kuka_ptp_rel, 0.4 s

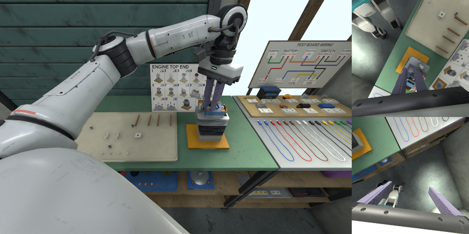R joints -28 129 46 102 -54 93 -142, 405 -302 299, 0 0 -100, 0 -100 0, 128. L joints 102 27 -84 77 -82 104 -146, 523 145 230, -1 0 -100, 31 95 0, 22. Torso joints 390. Base. Head 34 42. Camera 140 47 506, 62 42 -67, 56 -83 0

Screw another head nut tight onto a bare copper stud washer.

R: PTP_REL {A1 -0.01, A2 0.03, A3 0.02, A4 -0.06, A5 0.02, A6 0.03, A7 -0.02}
L: PTP_REL {A1 1.09, A2 0.31, A3 -1.33, A4 0.38, A5 1.05, A6 -0.81, A7 46.27}
